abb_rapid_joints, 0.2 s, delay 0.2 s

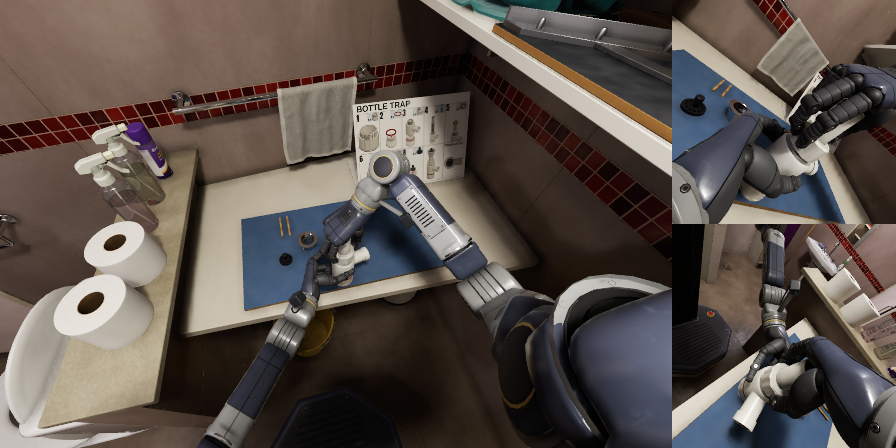R joints 36 43 -55 83 72 -100 -79, 447 -124 953, 4 -1 -100, -32 95 -2, 44, tips 15 17 124, 24 76 125, 6 76 125, -10 40 63, -21 40 56. L joints 21 -3 -56 73 -13 12 95, 452 -125 896, 25 -96 -14, -97 -25 0, 51, tips 15 -10 124, 24 -75 126, 6 -76 124, -10 -43 56, -22 -42 51. Torso joints 666. Base. Head -14 52. Camera 106 -19 1520, 59 -15 -79, -24 -97 0
T_ROB_R: MoveAbsJ [36.3,42.9,-54.6,82.6,71.9,-100.4,-78.8], vmax, fine, tool0;
T_ROB_R: g_MoveTo 43.6;
T_ROB_R: Set_thumb [14.8,17.2,124.4];
T_ROB_R: Set_index [23.9,75.6,125.4];
T_ROB_R: Set_middle [5.5,76.0,125.2];
T_ROB_R: Set_ring [-9.9,40.1,62.5];
T_ROB_R: Set_little [-20.8,39.6,56.2];
T_ROB_L: MoveAbsJ [21.1,-2.5,-56.3,73.0,-12.8,12.3,95.4], vmax, fine, tool0;
T_ROB_L: g_MoveTo 50.9;
T_ROB_L: Set_thumb [15.3,-9.8,124.3];
T_ROB_L: Set_index [24.4,-75.3,125.6];
T_ROB_L: Set_middle [5.8,-76.2,124.4];
T_ROB_L: Set_ring [-10.2,-42.8,55.6];
T_ROB_L: Set_little [-22.1,-42.0,50.8];
Set_torso [665.8];
Set_base [0.0,0.0,0.0];
Set_head [-14.1,52.0];

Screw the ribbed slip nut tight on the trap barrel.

T_ROB_R: MoveAbsJ [44.2,27.9,-53.7,100.6,50.3,-89.6,-45.2], vmax, fine, tool0;
T_ROB_R: g_MoveTo 29.0;
T_ROB_R: Set_thumb [18.1,52.5,113.5];
T_ROB_R: Set_index [21.8,56.0,120.5];
T_ROB_R: Set_middle [5.3,57.3,119.2];
T_ROB_R: Set_ring [-9.9,40.1,58.6];
T_ROB_R: Set_little [-20.8,39.6,54.2];
T_ROB_L: MoveAbsJ [21.1,-2.5,-56.2,73.0,-12.9,12.3,95.5], vmax, fine, tool0;
T_ROB_L: g_MoveTo 35.9;
T_ROB_L: Set_thumb [18.1,-47.8,115.4];
T_ROB_L: Set_index [23.4,-58.3,121.6];
T_ROB_L: Set_middle [4.8,-57.0,117.4];
T_ROB_L: Set_ring [-10.4,-43.0,55.3];
T_ROB_L: Set_little [-21.7,-42.1,51.0];
Set_base [0.1,0.2,0.0];
Set_head [-13.9,52.0];
